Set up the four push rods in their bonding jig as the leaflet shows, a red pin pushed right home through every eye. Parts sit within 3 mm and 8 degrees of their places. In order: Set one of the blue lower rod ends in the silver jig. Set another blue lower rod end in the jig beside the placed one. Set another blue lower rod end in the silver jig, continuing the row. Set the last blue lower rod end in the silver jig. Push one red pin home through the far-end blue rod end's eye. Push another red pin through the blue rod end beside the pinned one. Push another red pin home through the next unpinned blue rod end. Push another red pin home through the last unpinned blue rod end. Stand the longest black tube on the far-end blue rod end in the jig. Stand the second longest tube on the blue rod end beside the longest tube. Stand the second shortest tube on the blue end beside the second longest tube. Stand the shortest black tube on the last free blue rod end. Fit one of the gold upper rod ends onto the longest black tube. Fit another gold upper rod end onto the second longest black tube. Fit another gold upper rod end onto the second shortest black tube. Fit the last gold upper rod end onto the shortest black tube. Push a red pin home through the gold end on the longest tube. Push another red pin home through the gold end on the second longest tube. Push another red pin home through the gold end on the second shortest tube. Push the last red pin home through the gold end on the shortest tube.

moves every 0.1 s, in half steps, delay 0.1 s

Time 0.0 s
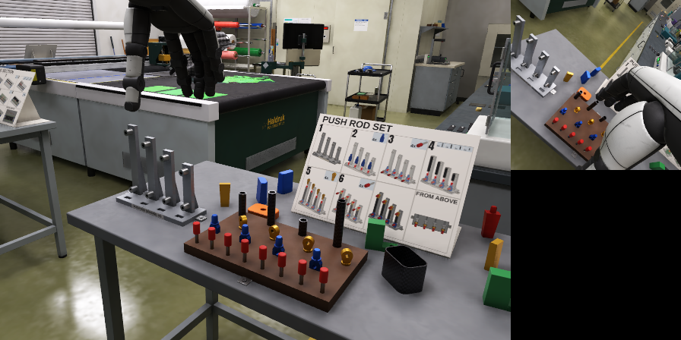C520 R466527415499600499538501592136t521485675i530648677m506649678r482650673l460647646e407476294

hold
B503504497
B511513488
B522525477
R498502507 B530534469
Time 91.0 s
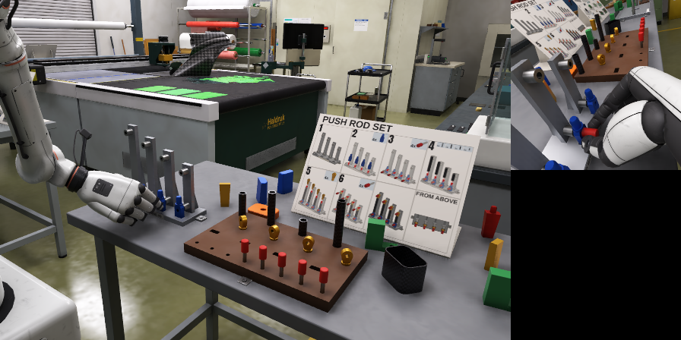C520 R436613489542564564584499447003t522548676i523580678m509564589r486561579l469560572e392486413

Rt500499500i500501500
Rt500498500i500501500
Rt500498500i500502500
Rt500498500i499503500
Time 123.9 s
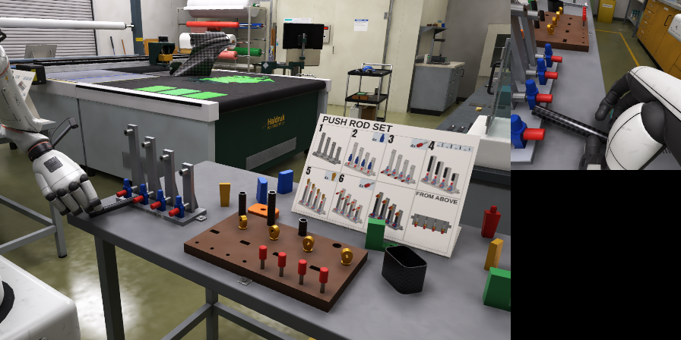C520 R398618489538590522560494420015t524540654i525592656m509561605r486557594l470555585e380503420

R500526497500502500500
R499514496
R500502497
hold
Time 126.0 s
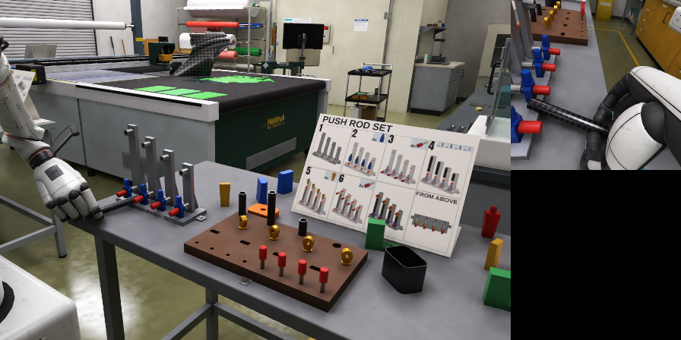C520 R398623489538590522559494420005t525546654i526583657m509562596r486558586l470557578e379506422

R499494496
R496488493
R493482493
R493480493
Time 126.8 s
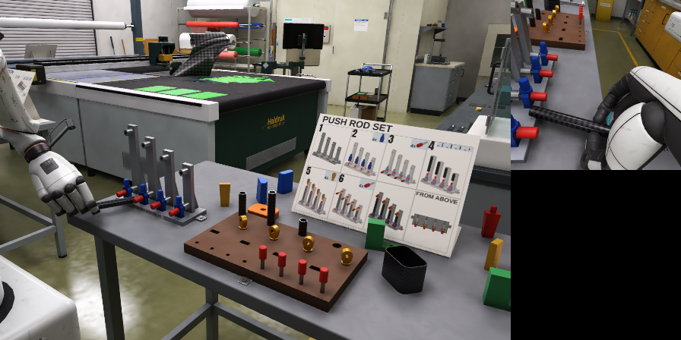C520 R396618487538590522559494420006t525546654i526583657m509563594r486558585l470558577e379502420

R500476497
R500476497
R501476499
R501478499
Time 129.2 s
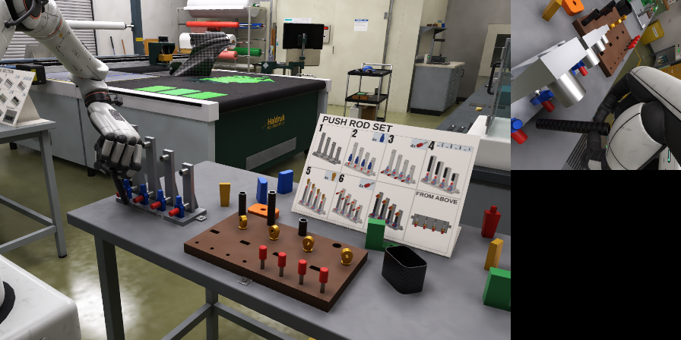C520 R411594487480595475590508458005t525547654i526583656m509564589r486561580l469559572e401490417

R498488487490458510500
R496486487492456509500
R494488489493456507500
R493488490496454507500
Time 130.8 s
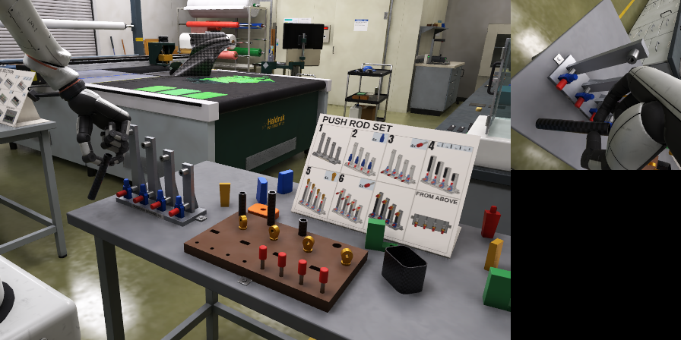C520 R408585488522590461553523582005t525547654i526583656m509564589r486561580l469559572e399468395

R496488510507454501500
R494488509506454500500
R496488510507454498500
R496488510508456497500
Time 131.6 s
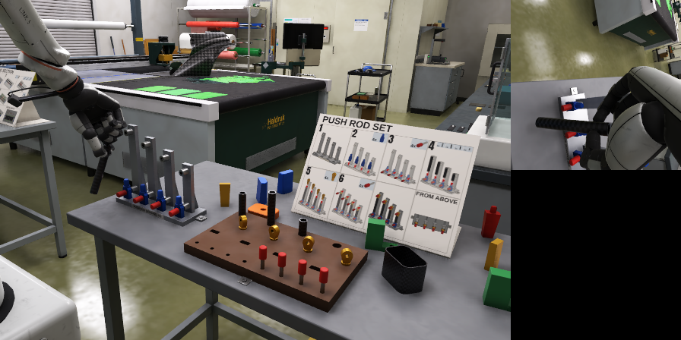C520 R407581495543590493487514598005t526547654i526583657m509564589r485561579l469559572e402461382

R500488511514456497500
R499490513514456497500
R500488514515458496500
R500488514518458495500
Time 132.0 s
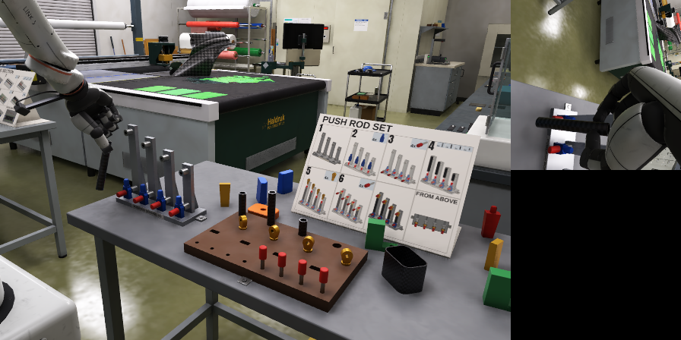C520 R406579500545588517456506589005t526547654i526583657m509564589r485561579l469559572e405459378

R503488514518458495500
R503490514520458494500
R502490516521460493500
R503490514520462491500
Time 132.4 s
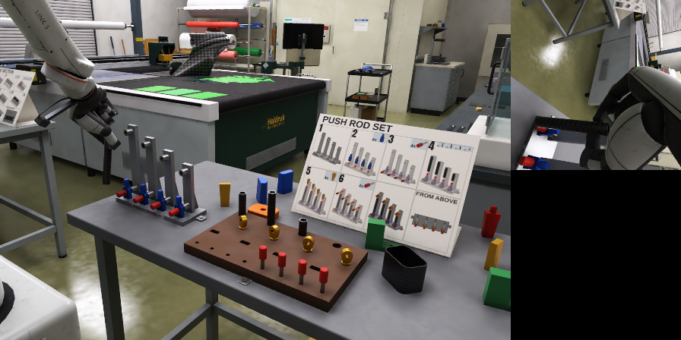C520 R406576505540581542430498571005t526547654i526583657m509564589r485561579l469559572e408458375

R503492511517470491500
R502494507514478494500
R500496503508488497500
hold
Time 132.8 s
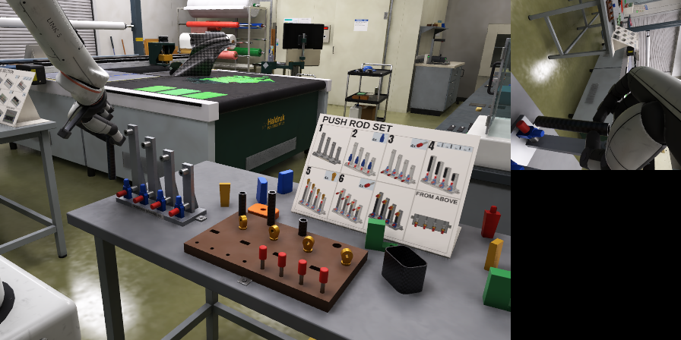C520 R405574509534573560416495554005t526547654i526583657m509564589r485561579l469559572e410459376

Rt500505498i501495498
Rt500503499i500497499m500500501l500500501
R504496501499500501500i500498499m500499503r500499502l501499502
R513496515m500499504r500499503l501499503
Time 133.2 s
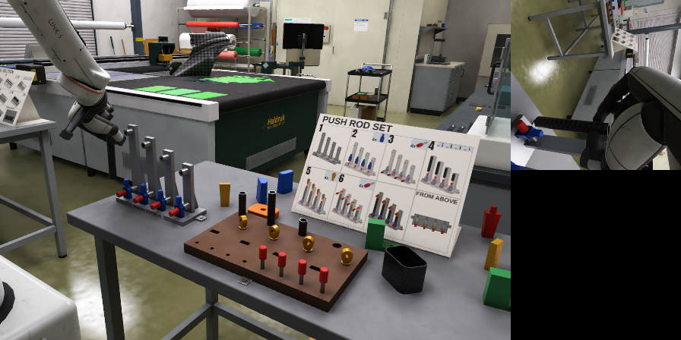C520 R405574509534573560416495554005t526547654i525583657m509564590r485561579l468559572e410459377

R522498527499500499500m500499504r500499503
R525500532500500497500i501496498r500499502l501500502
R522500529500500497500t500504499m500500501r500500501
R516508518500500497500i501495498m500501499r500501499l501500499
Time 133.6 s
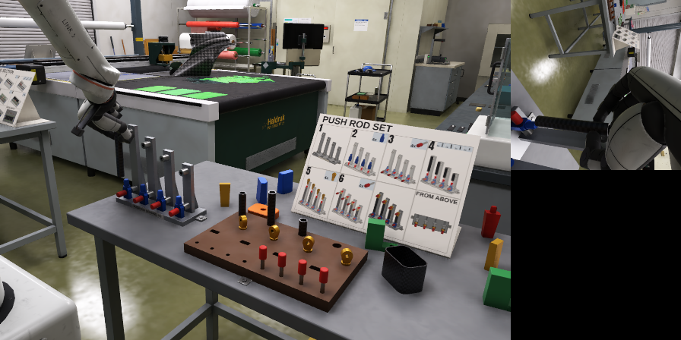C520 R410575515534573559416496554005t526547654i526583657m509562594r486559583l469558575e411460381

R507512507t500505498m500501497r500501497l500501498
R503510500t500506498i501494497m500501497r500501497l500501498
Rt500504499i500496498
Rt500503499i500497498m500500501r500500501l501500501
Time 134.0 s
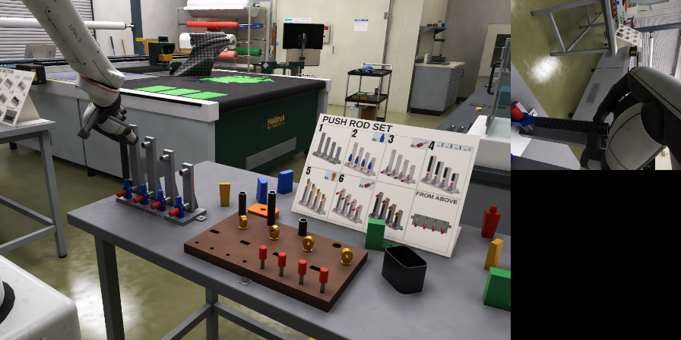C520 R411577517535573559416497554005t525547654i526583657m509564591r486561581l469559573e412462385

Rm500499502r500499502l501499502
Rm500499503r500499502
Rr500499502l501499502
R500496497
R499496496
hold
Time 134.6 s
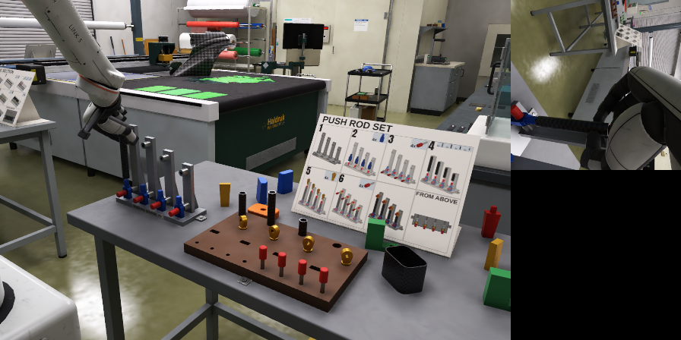C520 R411577517535573559416497554005t525547655i525583657m509563594r486559584l469558576e412462385

R500498497
hold
hold
R501500499
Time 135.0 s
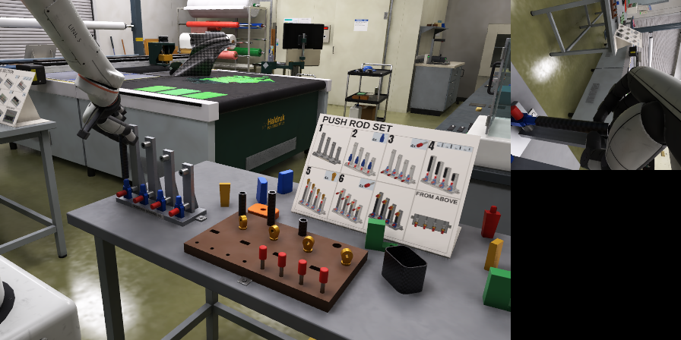C520 R411577517535573559416497554005t525547655i525583657m509563594r486559584l469557576e412462384

R501502499
R501506499
R500510497
R501514496
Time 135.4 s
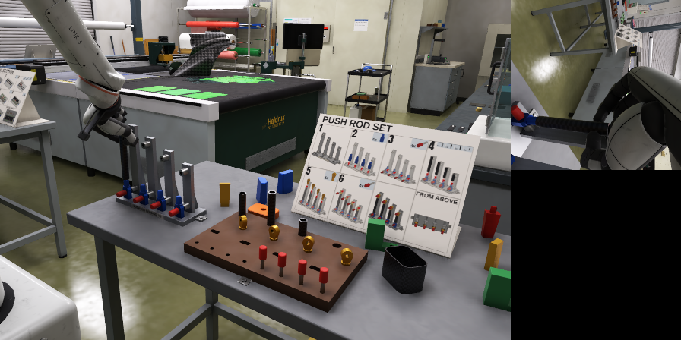C520 R411578517535573559416497554005t525547655i525583657m509563594r486559584l469557576e412462385

R501516496
R503518497
R501516499
R500510497
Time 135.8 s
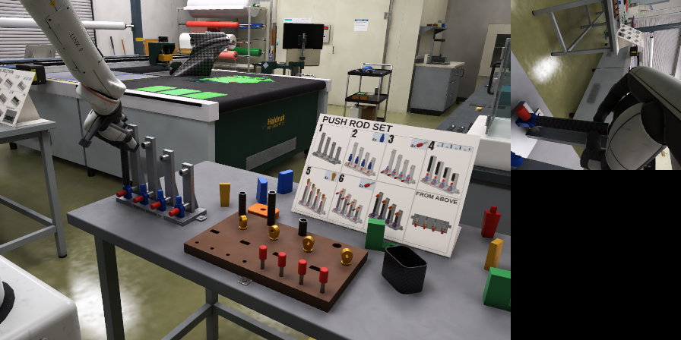C520 R411582517535573559416497554005t525547654i525583657m509563594r486559584l469557576e412464387

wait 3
Rt500502499i500498499m500500501
Rt500501500i500499500
Rt500499500i500501500m500500499
Rt500499500i500501500m500500499
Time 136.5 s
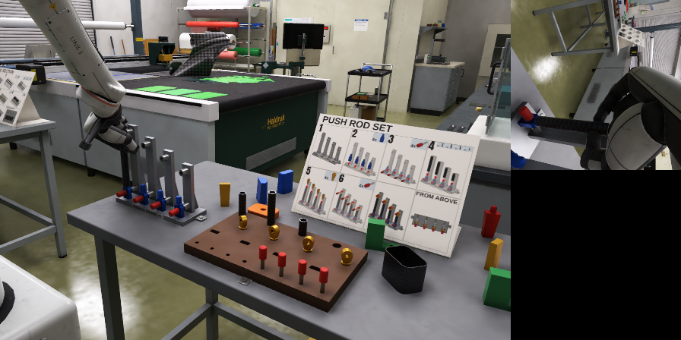C520 R411583517535573559416497554006t525546655i525585657m509563594r486559584l469557576e412464388

Rt500498500i500502500
Rt500497500i499502500
Rt500494500i499507500m500500502r500499502l500500501
R497492492t499490500i499511499m500499507r500498504l501498503
R488480478t499490501i499511499m500500508r500497505l501498506
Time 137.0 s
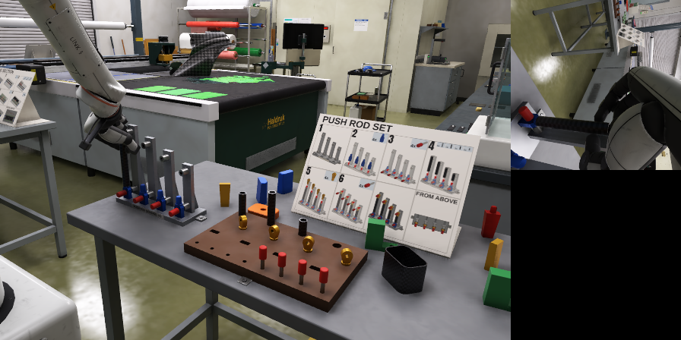C520 R411583517535573559416497554014t525541654i525590657m509562595r486558585l469557577e412464388

R480468464t499494501m500500507r500498504l501499506
R475462457t499498500m500500505r500500503
R475464457r500500503l500500502
R478468465
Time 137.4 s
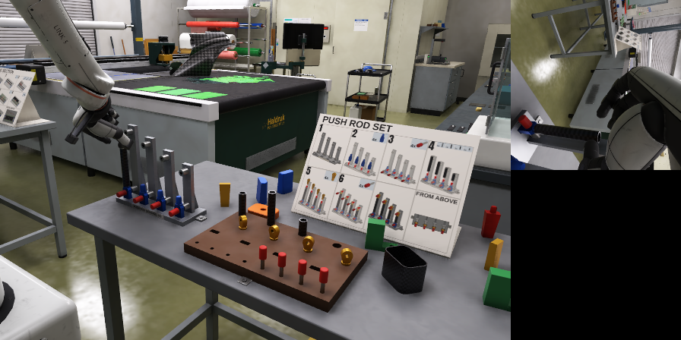C520 R406577510535572559416497554026t523533655i524599656m509562604r486556591l470556583e410460380

R485478475r500501502l500500501
R494490486m500500501
hold
hold
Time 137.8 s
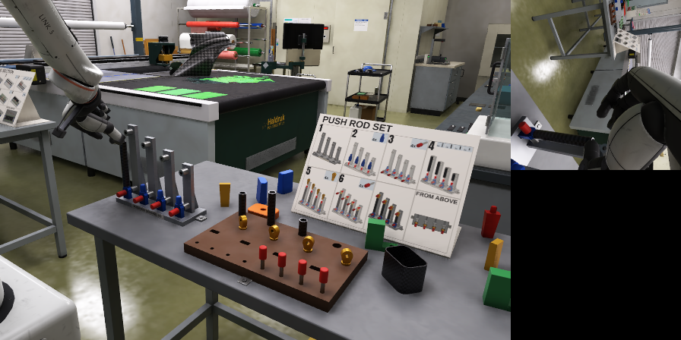C520 R404573505535572559416497554026t523533655i524599656m509562605r486557593l470556585e409457373

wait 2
Rt500500501i499502502
Rt501494509i498511512
Rt500477520i497528521
Rt500463520i499537517
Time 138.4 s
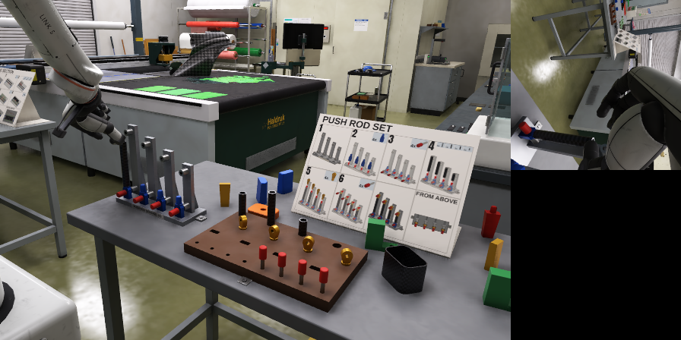C520 R404573506535573559416497554030t523532658i522603661m509562606r486557593l470556585e409457374

Rt501462509i501529506
Rt498477500i501518498
Rt498490498i500509498
Rt498495499
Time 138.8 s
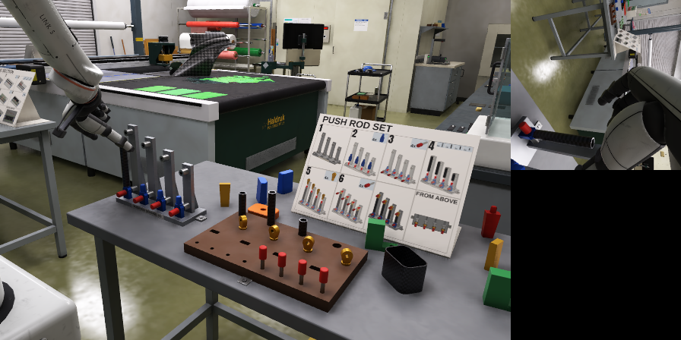C520 R404573506535573559416497554093t524489676i522644677m509562606r486557593l470556585e409457374

hold
hold
R524500481t500503501i500490502
R550502462t500509502i500485502
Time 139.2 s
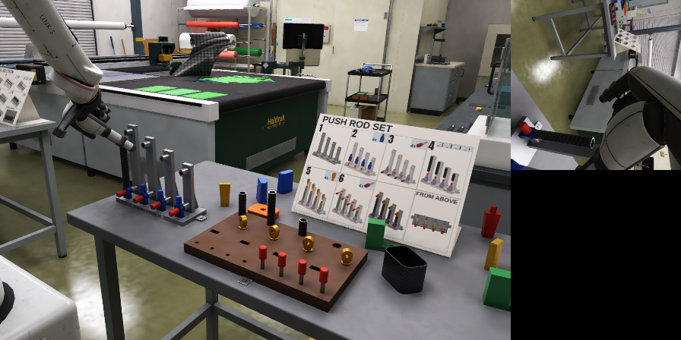C520 R404573506535573559416497554100t522484675i521649676m509562606r486557593l470556585e409457374

R573504445t500513501i500484501
R585504438497500500500t500512500i500488500
R592506434t500510500i500488500
R595508431t500511500i500488500
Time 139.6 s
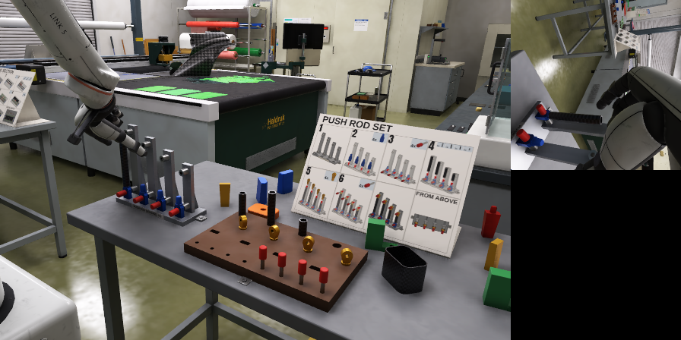C520 R417574495535573559415497553077t522498677i521629678m509562606r486557593l470556585e412456367

R592510431497502500500t500512500i500488500
R594510432496502499500t500511500i500488500
R595508434t500511500i500488500
R598508436494502500500t500510500i500488500
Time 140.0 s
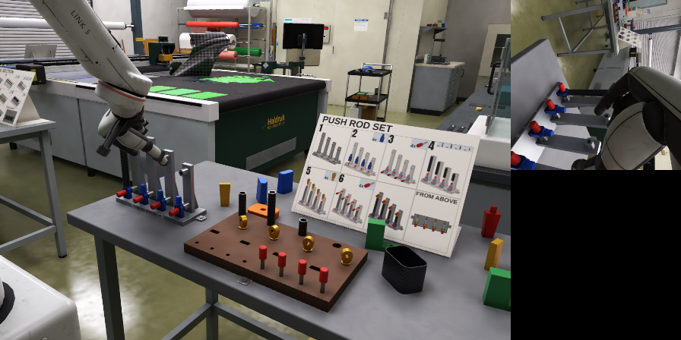C520 R437576481534573559415497553055t522511677i521613678m509562606r486557593l470556585e415455361

R601510445t500510500i500494500
R604512456t500510500i500495500
R608512469494504497500t500510500i500496500
R611510477t499500500i500498500
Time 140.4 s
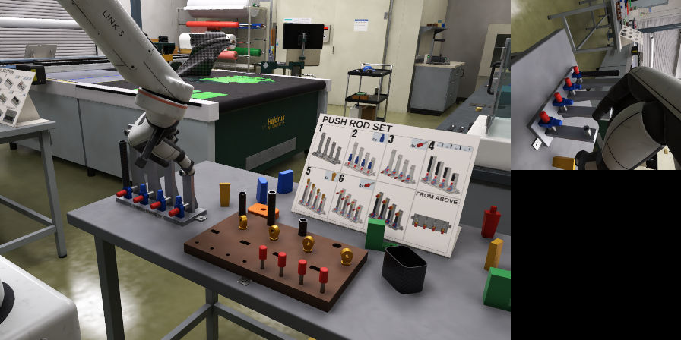C520 R458578469533574558415497553037t522524677i522603678m509562606r486557593l470556585e421455361

R616510484496502499500t500503499i500493499m500500498r500500499l501500499
R616510490496502499500t500502500i500499500m499500500r500500501l501500500
R613510498496502499500t500505500
R612510505496502499500t500504500m500500501
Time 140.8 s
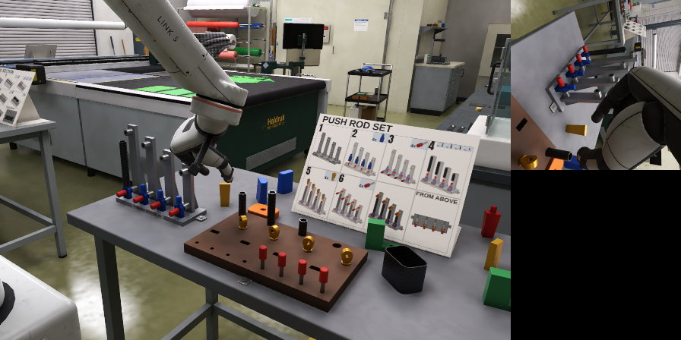C520 R482580466534576556415498553029t521529676i522597678m509562604r486557593l470556584e433459366

R609512517i500497499r500500499
R599512527i499500500r499500500
R582510530499502499500t500502500i500497500
R560506525t500506499i500495499m500500497r500500497l500500497
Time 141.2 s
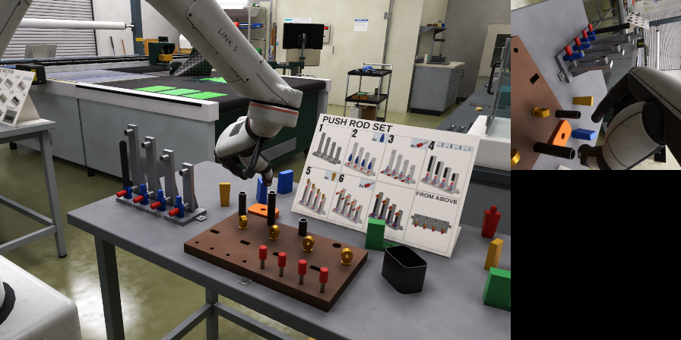C520 R506583469533577555415499553026t522533676i522598678m509561605r486557594l470556585e448467373

R528500514t500501500i500501500m500501500r501500500l500499500
Rt500499500m500500501r500500501l500500501
hold
R499498499
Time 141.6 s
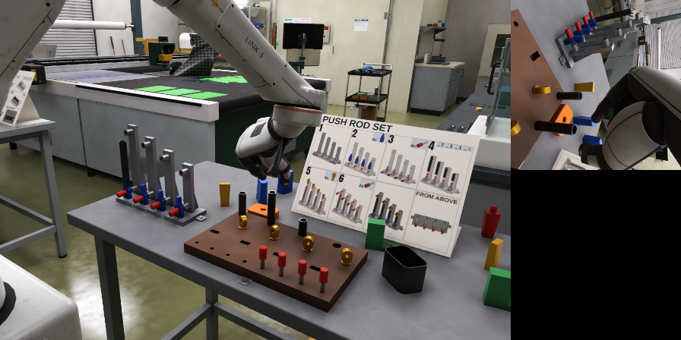C520 R514584473533577554416499554024t522535676i522598678m509562605r486557593l470555584e453472376

R500502500t500502500i500498500
R499518499t500504500i500495500
R497536500
R496542499t500503500i500495500
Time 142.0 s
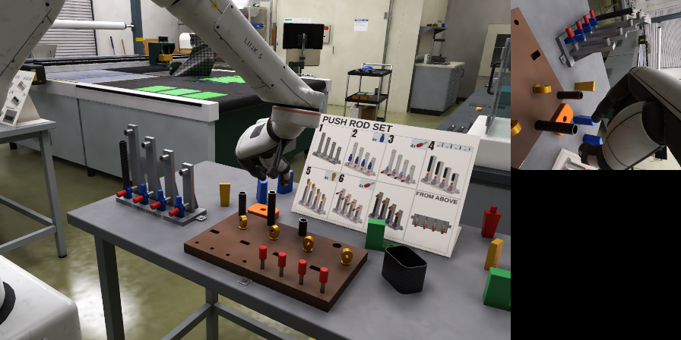C520 R514586473534577554416500554022t522536676i522597678m509561605r486557594l470556585e454472376

R499536499t500503500i500495500
R499530499i500495500
R499524499t500503500i500495500
R497514497t500503500i500495500
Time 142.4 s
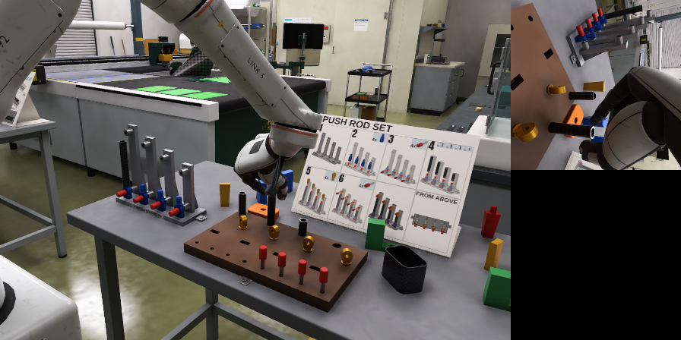C520 R514595473534577554416499554015t522540676i522591678m509561605r486557594l470556585e457475379

Rt499503500i500495500
Rt499503500i500494500
Rt500503500i501494500
Rt500504500i500494500
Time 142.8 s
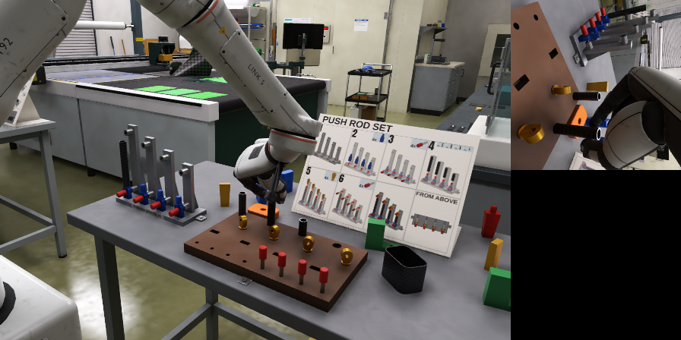C520 R514597473534577554416499554008t521543676i522584678m509561605r486557594l470556585e458476379

Rt500502500i500497499
Rt501507498i501492497m500500497r500500497l501500497
Rt501512496i502488495m500499495r500500496l501500496
Rt501514496i502488495r500500496l501501496
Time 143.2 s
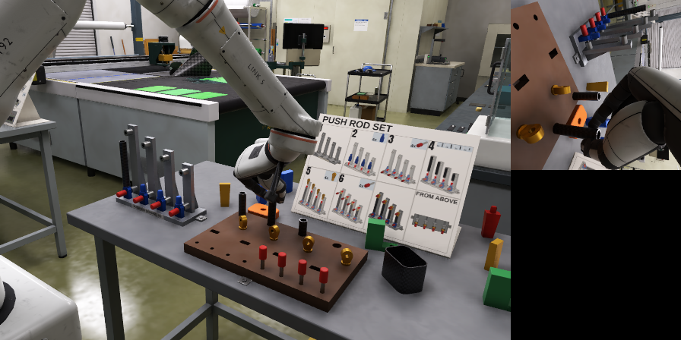C520 R514597473534577554416500554006t521544677i523581678m509562605r486557593l470556584e458476379

Rt501515496i502487496m500500495r500500496l501501496
Rm500500495r500500496l501501496
R500496500t502514496r500501496
R500482500m500500496r500501496l500501497
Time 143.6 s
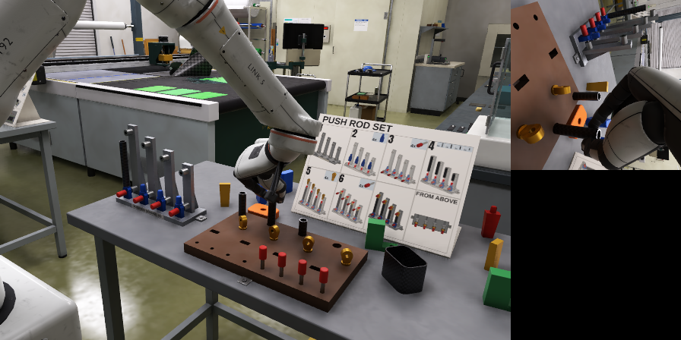C520 R514597473534577554416499554005t521545676i523580678m509561598r486557587l470557579e458476379

R499468499m500500496r500501496l500501497
R497460497
R497460497m500501496r499501497l500501497
R501454499
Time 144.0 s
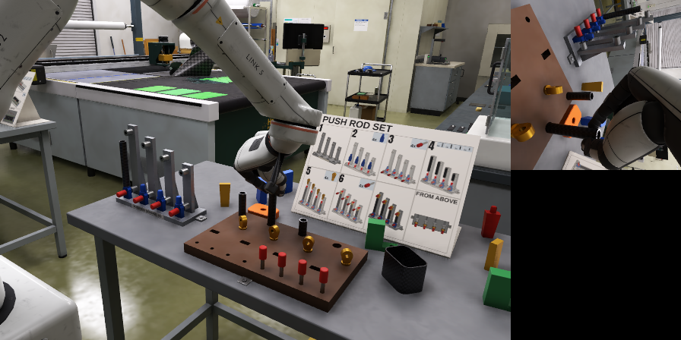C520 R514591473534577554416499554005t521545676i523580678m509561593r486558583l470558575e455474378

R500454500m500501497r500502498l500501498
R499468499m500502498
hold
Rt503514497r499502499
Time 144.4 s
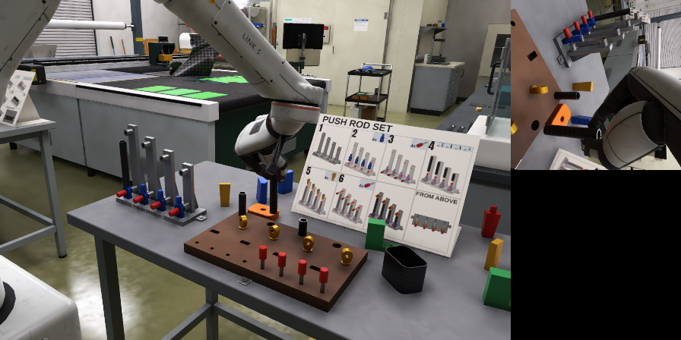C520 R514583473534577554416500554006t520545676i523581678m510563590r486560580l469559572e452471376

hold
hold
hold
R481486479
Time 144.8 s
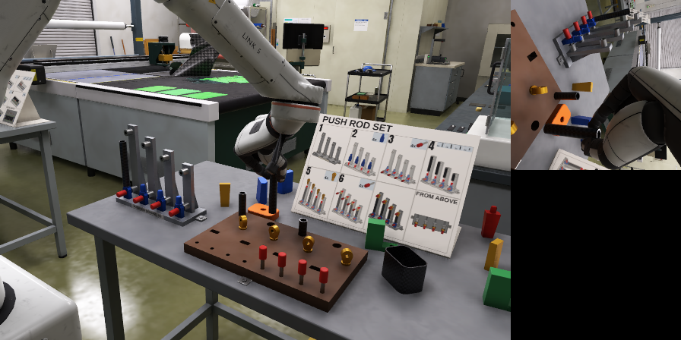C520 R514583473534577554416500554006t521545677i523581678m510564589r486561580l469559572e452471376

R460474461
R433466454
R413468463
R399478483
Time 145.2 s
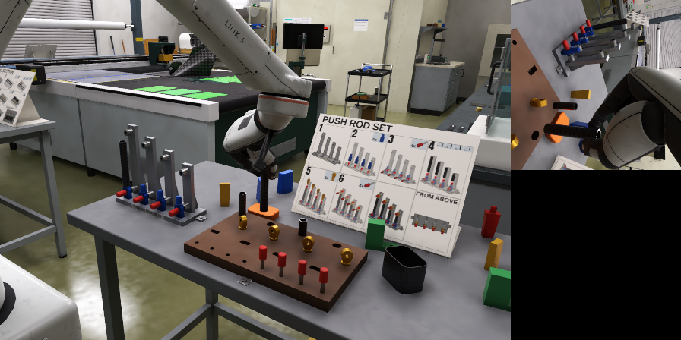C520 R506578467535576554416499554006t521545677i523581678m510564589r486561580l469559572e445465370

R394490503
R388498514
R390498519500498503500
R390496521
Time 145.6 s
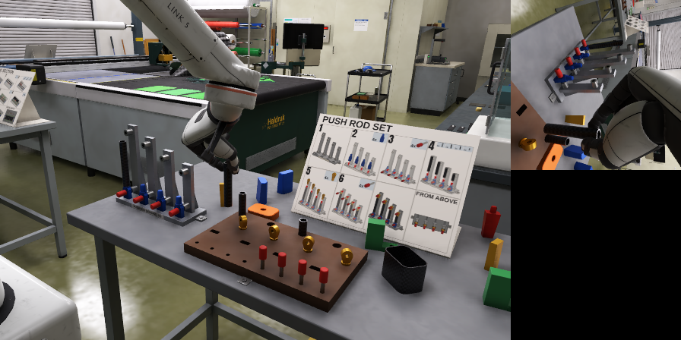C520 R483575466535577554416500554006t521545677i523581678m510564589r486561580l469559572e430458364

R393496524
R393496533
R399494541
R403494551
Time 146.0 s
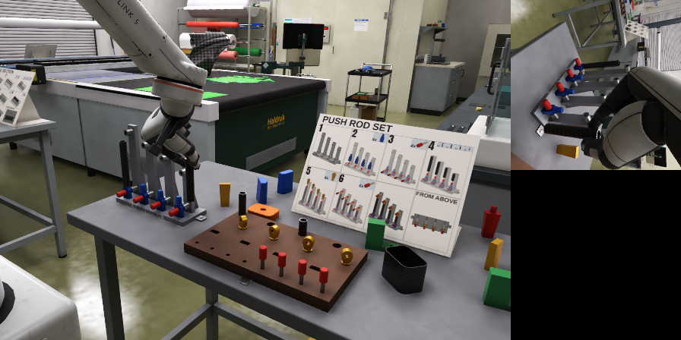C520 R460575472535577554416500554006t521545677i523581678m510564589r486561580l469559572e420455361

R406494557503498503500
R408494558
R409494559503498503500
R416494561
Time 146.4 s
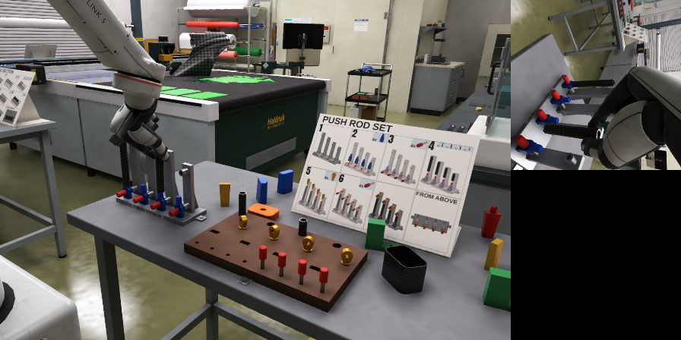C520 R439575484534577553416500554006t521545677i523581678m510564589r486561580l469559572e416455362

R430496563503498503500t504514496i502488496
R454500564
R477506564
R492514545
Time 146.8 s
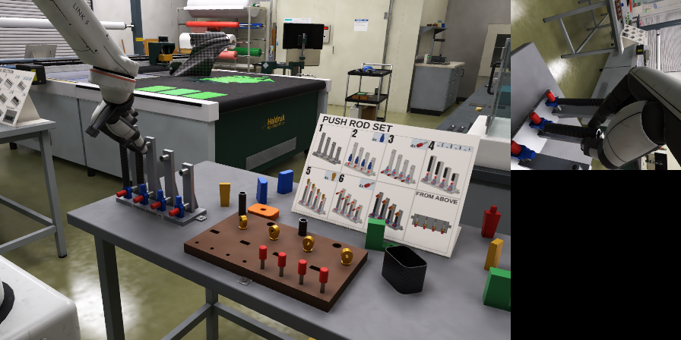C520 R424575497534577553416500554006t522545677i523581678m510564589r486561580l469559572e414457370

R498520523
R502512507
hold
hold
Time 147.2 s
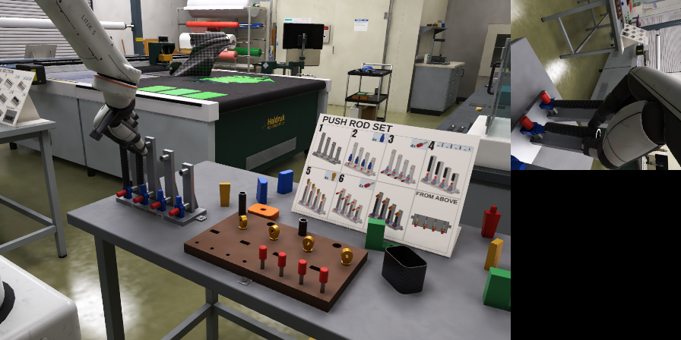C520 R422578504533577554416499554006t522545677i523581678m510564589r486561580l469559572e415459377

R501498499501500501500
hold
hold
R500500500497500494500
